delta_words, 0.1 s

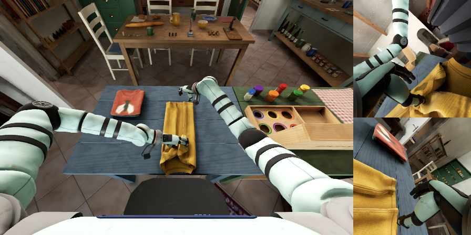R 56 520 505, -5 98 19, -76 -16 63, 57, tips 13 5 104, 18 74 105, 3 74 105. L 26 544 206, 50 87 1, -87 50 -2, 43, tips 13 -11 105, 17 -67 106, 2 -67 106. Base. Head 0 50. Camera 1394, 1 83 56, 100 -1 0

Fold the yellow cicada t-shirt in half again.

R right 0t500500500i500500500m500500500 L right 1 up 1 tipleft 4 open 13t500507499i500492499m501493499 B500500500 E500500
